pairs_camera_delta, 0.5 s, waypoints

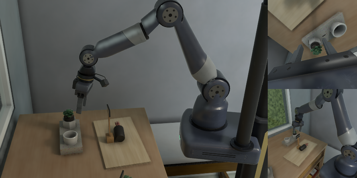R -213 72 1372, -20 90 40, -11 38 -92, 62. Camera 1682, 2 -89 -46

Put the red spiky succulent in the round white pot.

position x=+65 y=+3 z=+2 rotation rx=-13.2 ry=+31.8 rz=-1.5 grip=+3
